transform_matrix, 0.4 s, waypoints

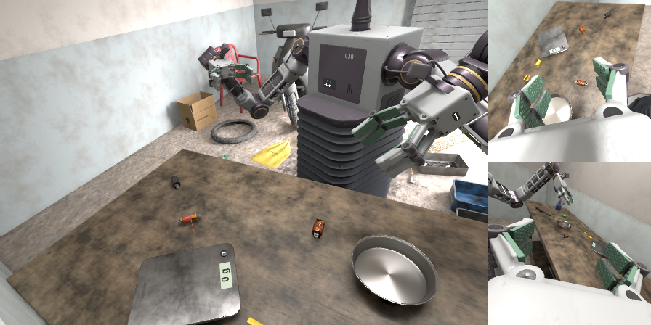R 499 -94 1171, 7 99 -15, 100 -6 4, 112. L 504 440 1147, 66 -38 -65, -45 -89 6, 86. Camera 889 673 1415, -37 -74 -56, -85 51 -11
right matrix: -0.027 0.997 0.067 0.499 0.152 -0.062 0.987 -0.094 0.988 0.037 -0.149 1.171; gripper: 0.112
left matrix: 0.598 -0.455 0.660 0.504 -0.258 -0.889 -0.379 0.440 0.759 0.056 -0.649 1.147; gripper: 0.086

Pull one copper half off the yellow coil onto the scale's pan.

right matrix: -0.028 0.997 0.067 0.499 0.150 -0.062 0.987 -0.094 0.988 0.038 -0.148 1.171
left matrix: 0.621 -0.613 0.488 0.529 -0.479 -0.790 -0.383 0.412 0.620 0.004 -0.784 1.100; gripper: 0.079
